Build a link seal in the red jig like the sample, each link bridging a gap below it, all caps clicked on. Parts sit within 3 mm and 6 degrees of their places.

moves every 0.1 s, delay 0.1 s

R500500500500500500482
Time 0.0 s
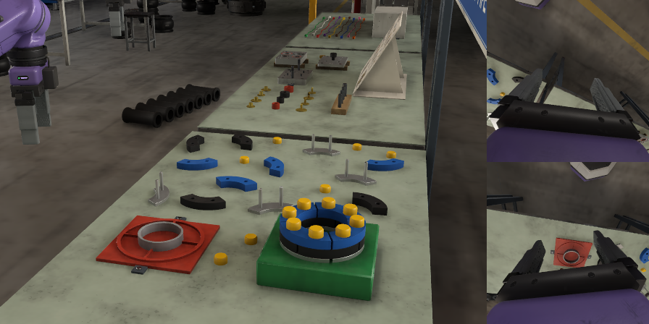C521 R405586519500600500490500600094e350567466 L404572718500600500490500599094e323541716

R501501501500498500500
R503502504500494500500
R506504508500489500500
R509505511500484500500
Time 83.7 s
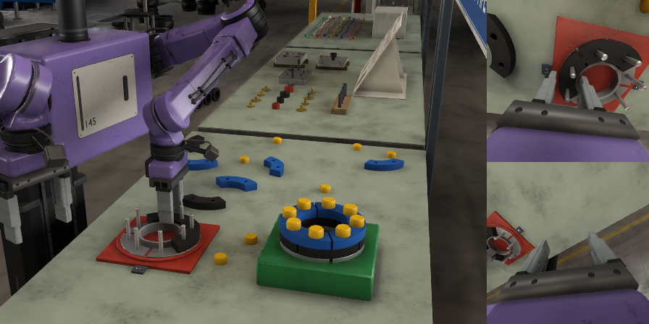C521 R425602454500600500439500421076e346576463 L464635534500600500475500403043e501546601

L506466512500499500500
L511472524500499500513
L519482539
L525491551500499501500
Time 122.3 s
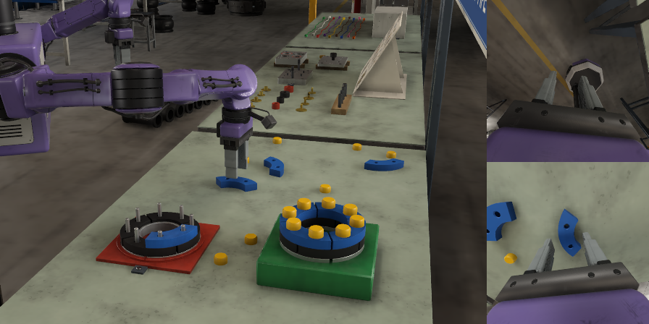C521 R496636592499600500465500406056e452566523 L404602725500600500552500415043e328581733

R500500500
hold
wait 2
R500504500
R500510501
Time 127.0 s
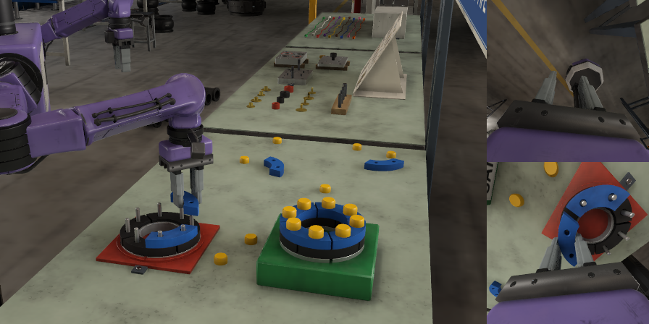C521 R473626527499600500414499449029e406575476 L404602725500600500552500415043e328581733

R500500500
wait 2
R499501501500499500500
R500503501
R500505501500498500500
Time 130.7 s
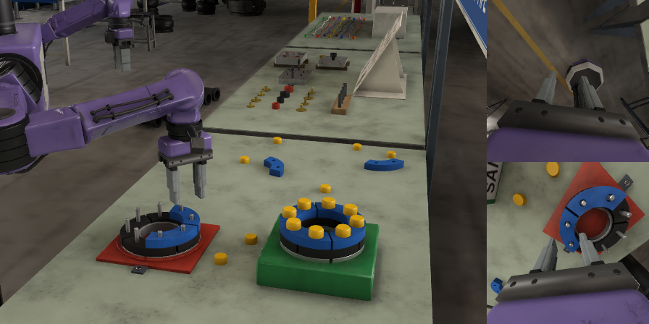C521 R473622527500600500415500448044e406575476 L404602725500600500552500415043e328581733

hold
hold
hold
hold
B501500498
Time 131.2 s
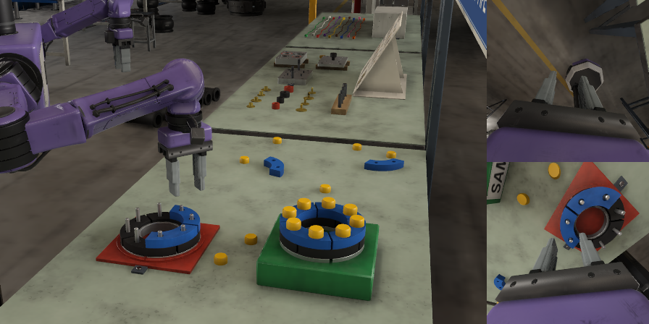C521 R473619527500600500415500448044e407574476 L404602725500600500552500415043e328581733

B504500491
B509500479
B515500467
R501501499 L503500499 B520499456
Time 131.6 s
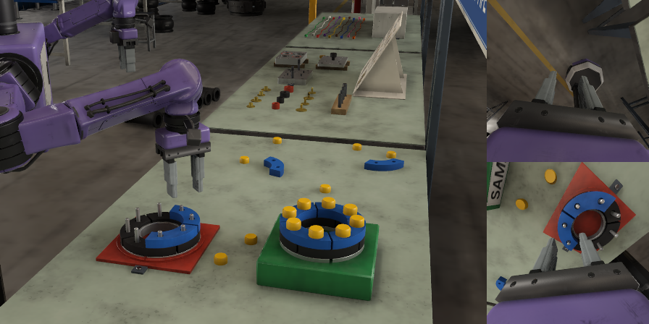C521 R472618524500600500413500451044e405574475 L410602724500600500549500413043e332581733

B524499447
B528498439
R500500499 B532498433
R500500499 B535498426
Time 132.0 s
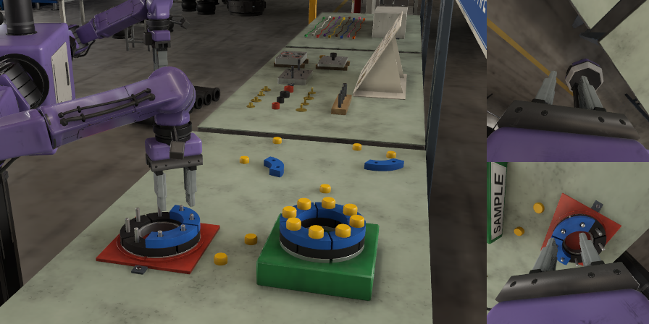C521 R468619507500600500406500465044e396574471 L439602714500600500534500406043e361581737

L502500499 B536497421
R500501499 B537497417
B538497416
B539497418
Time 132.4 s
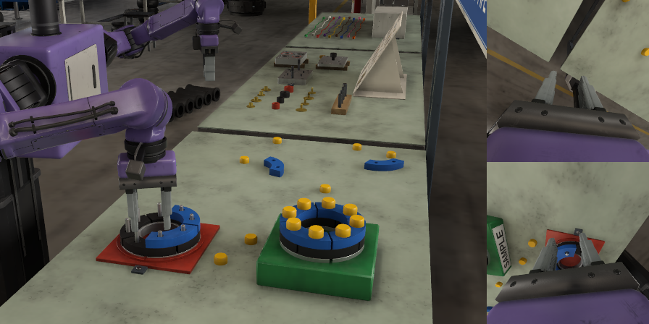C521 R458619482500600500400500490044e376574466 L483602690500600500509500400043e418581730

B538497418
B536497421
B534497426
B531498433
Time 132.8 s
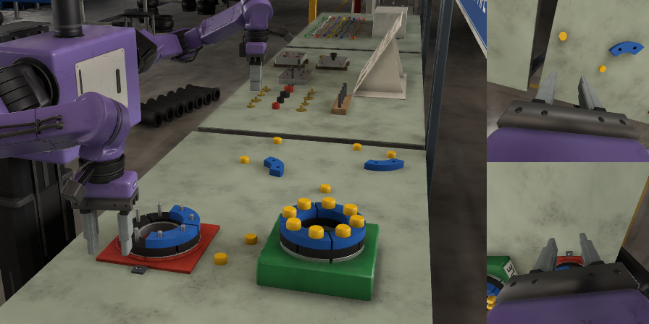C521 R443619463500600500401500513044e360574466 L515602660500600500486500401043e461581714

B528498441
L499500501 B523498449
R500499501 L499500502 B519499457
B514499469
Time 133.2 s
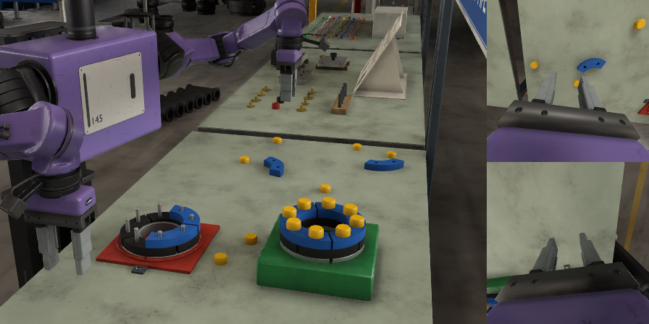C521 R431619452500600500404500528044e349574468 L532602636500600501471500404043e487581698

B510499480
R500499501 L499500502 B504499490
R501499501 L499500502
hold
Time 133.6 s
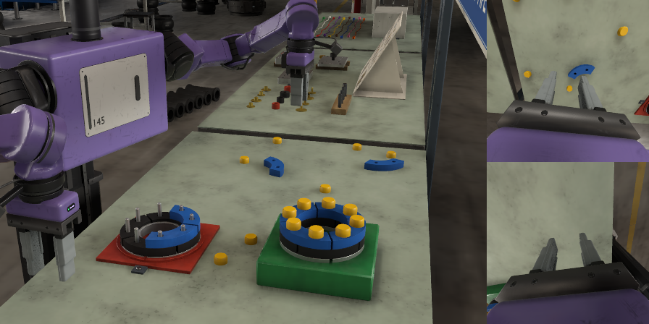C521 R429619450500600500405500531044e347574468 L536602630500600500468500405043e492581694

hold
hold
hold
hold
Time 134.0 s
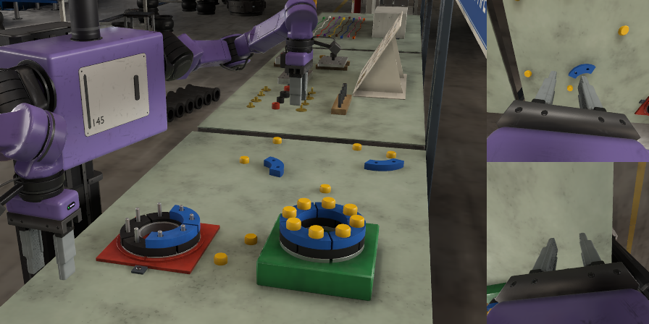C521 R429619450500600500405500532044e347574468 L535602630500600500468500405043e492581694

hold
L509504499500498500513 B500500500
L520508497500495500500
L536515494500492500500
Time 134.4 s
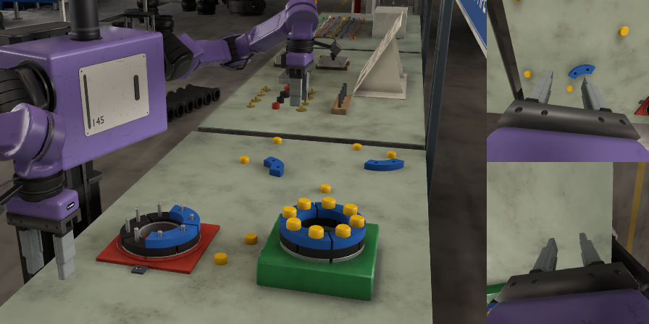C521 R428619451500600500405500532044e347574468 L536603630500600500469500405056e492581693

L547520492499489500500
L556524491499487499500
L560525490499486499500
L562525490500486499500
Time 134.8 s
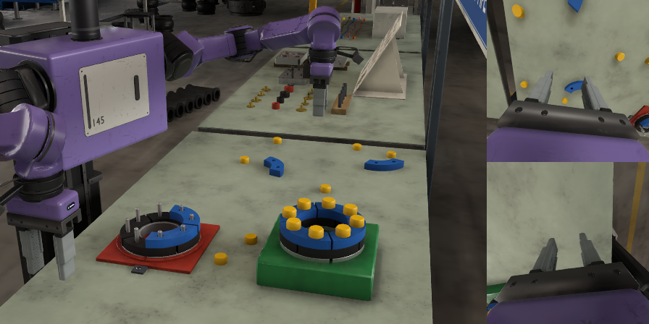C521 R428619451500600500405500532044e347574468 L554610627499600500482500402056e499570689

L562525489500486499500
L562526489500486499500
L562528489499486498500
L560531490499486498500
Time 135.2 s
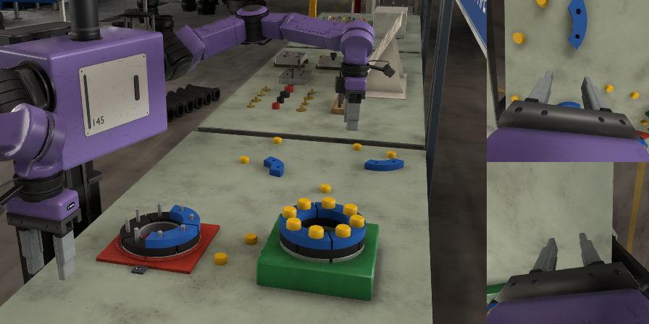C521 R428619450500600500405500532044e347574468 L574619624499600501498501400056e509557676

L556535490499486498500
L546538491499488499500
L535539493499491499500
L521532496
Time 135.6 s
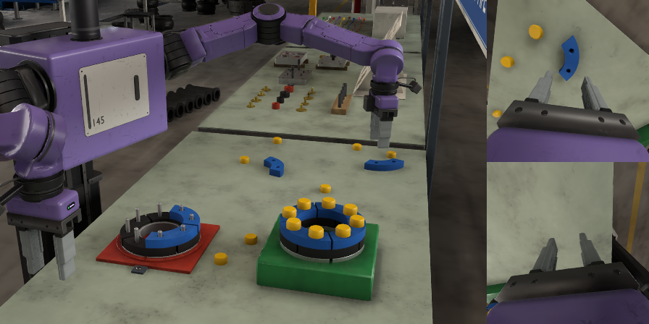C521 R428619450500600500405500532044e347574468 L590630622499600500513500401056e519558661

L511523498
L504513500500499499500
hold
hold
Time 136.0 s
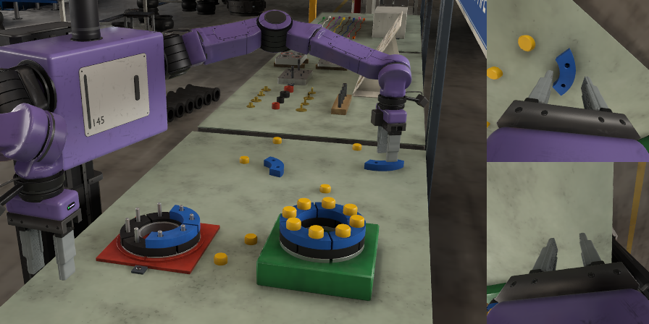C521 R428619451500600500405500532044e347574468 L593636621500600500515500401056e520561658

hold
hold
L498505501
L498510501
L498516501
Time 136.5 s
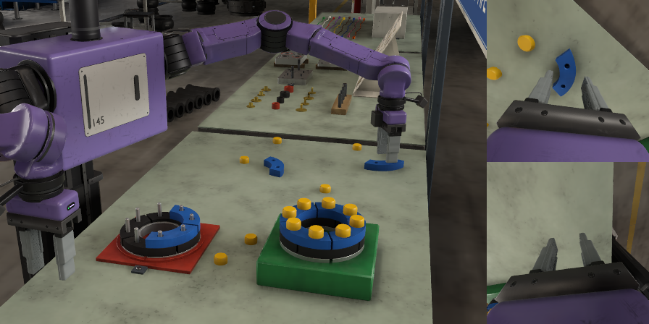C521 R428619451500600500405500532044e347574468 L593638622500600500515500401056e520561658

L499517501
L499515501
L500511500
L500506500
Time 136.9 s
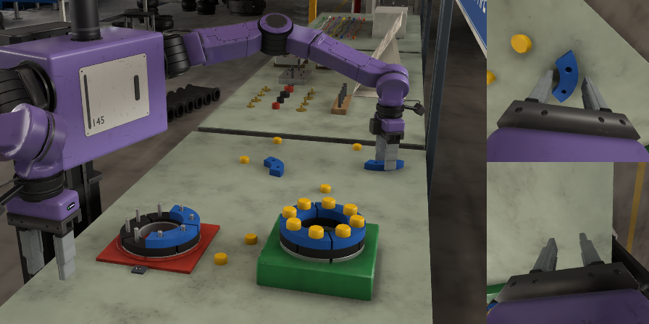C521 R428619451500600500405500532044e347574468 L593642622500600500515500401056e521563658

hold
hold
L500500500500500500460
L500500500500500500460
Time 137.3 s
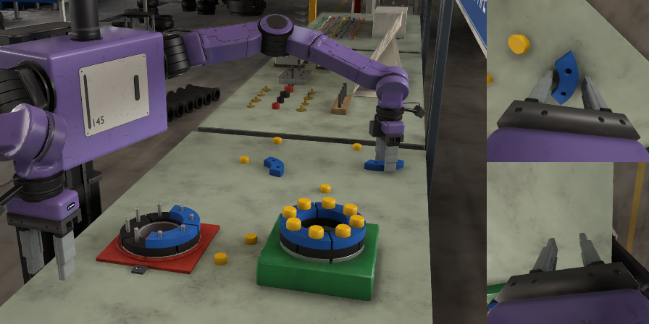C521 R428619450500600500405500532044e347574468 L593643622500600500515500401056e521563657

L500500500500500500460
L499500500500500500466
hold
hold
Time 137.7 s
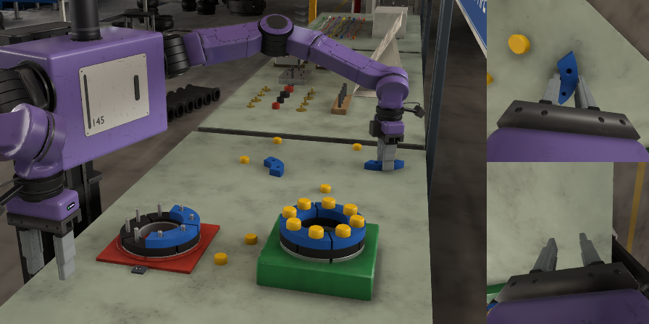C521 R428619450500600500405500532044e347574468 L593643622500600500515500401029e521563658

hold
L500491500500501500500
L498481499500502500500
L492465494500505500500
L482455487500508500500
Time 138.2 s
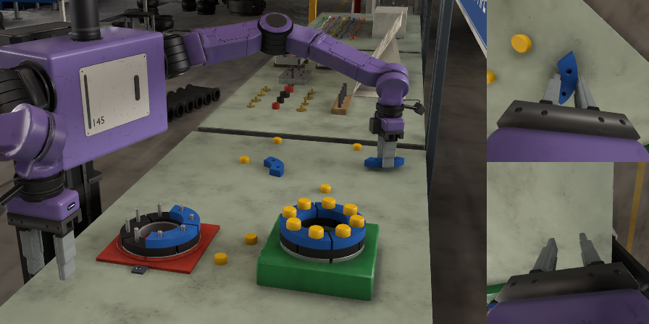C521 R429619451500600500405500532044e347574468 L592639621500600500513500401029e520561659

L469454477500511500500
L457460469500512501500
L448471462500513501500
L443480459500513501500
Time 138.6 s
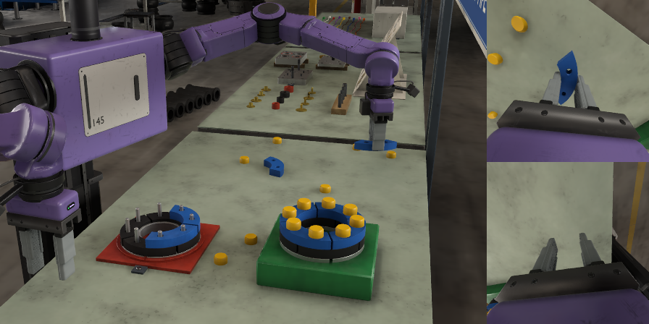C521 R428619451500600500405500532044e347574468 L580625612500600500500500400029e516555665

L441488457500513501500
L440493457500513501500
L440497456500513501500
L440499456500513500500
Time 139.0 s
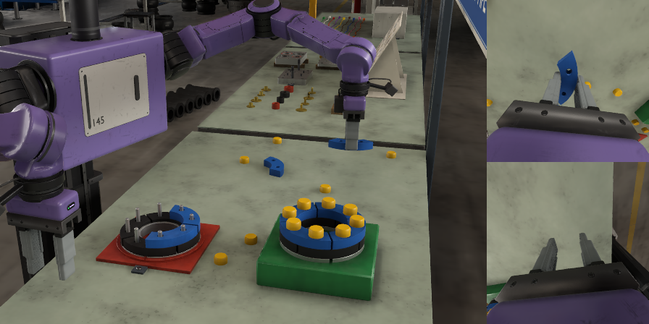C521 R428619451500600500405500532044e347574468 L561622598500600500485500401029e514553666

L440500455500513500500
L439500456500513500500e506495484
L439500456500513501500
L439500456499513501500
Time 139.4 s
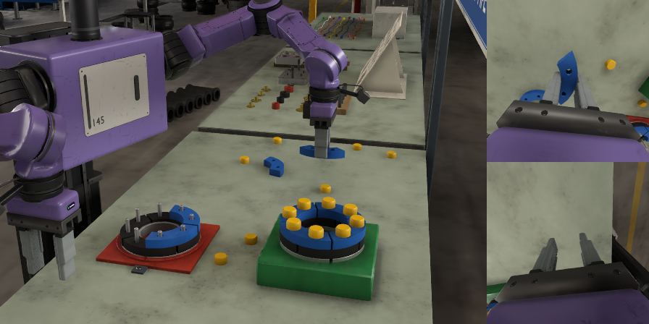C521 R428619451500600500405500532044e347574468 L544622585501600501473501404029e515551663

L440501456499513501500
L439501455499513501500
L439501455500513501500
L439500455500513501500
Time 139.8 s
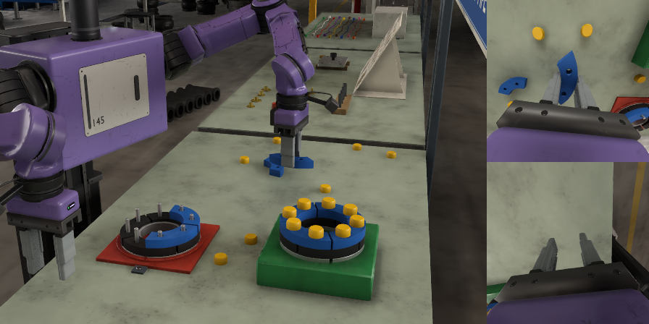C521 R428619451500600500405500532044e347574468 L523622569501600500457501410029e519547650

L439500456500513501500
L439500456499513501500
L439501456499513501500
L439501455499513501500
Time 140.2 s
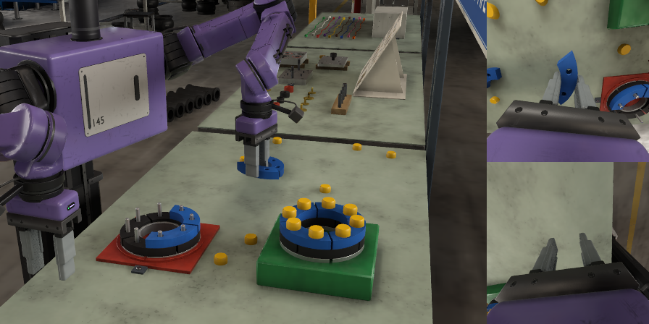C521 R428619450500600500405500532044e347574468 L506622556501600501446501416029e520544638

L438501455499513501500
L438500455499513501500
L438500456499513501500
L439500456500513501500
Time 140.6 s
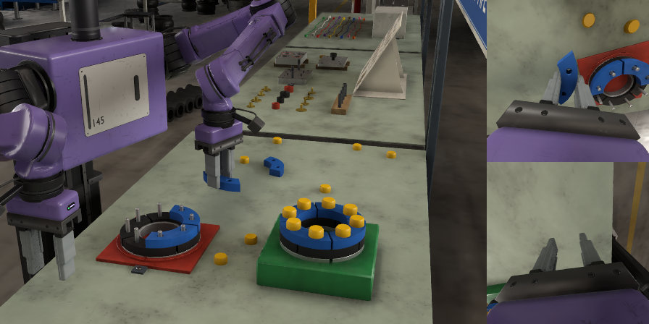C521 R428619450500600500405500532044e347574468 L486622542501600500434501425029e518543618

L439501456500513501500
L439501455499513501500
L438503455499513501500
L439504456499513501500
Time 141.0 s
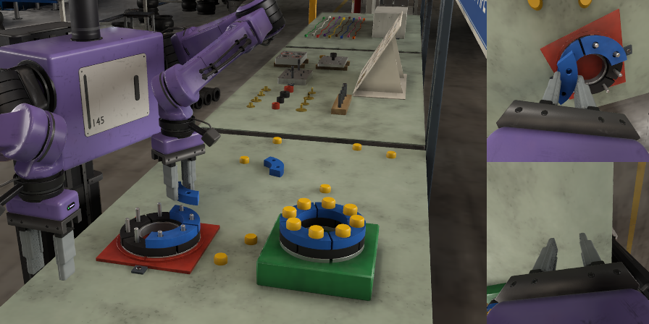C521 R428619450500600500405500532044e347574468 L465622525500600501423501437029e507544593

L444506460499512501500
L452508466499510501500
L465508476499507501500
L479508485
